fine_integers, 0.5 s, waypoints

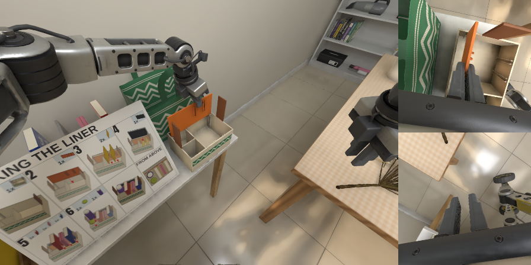R 307 -340 270, -1 -17 -98, -100 5 0, 15. L 582 4 189, 20 -24 -95, -76 -65 0, 3. Base. Head 0 50. Camera 117 0 577, 64 0 -77, 0 -100 0
30741,-34040,26994,20750,-21806,1820,1455,58171,360,18880,27020,-12534,4280,315,0,0,0,-3,8721

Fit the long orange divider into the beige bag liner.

30740,-34041,26994,20751,-21808,1818,1455,58177,353,14968,27022,-12534,4278,0,0,2,4,-9,8714
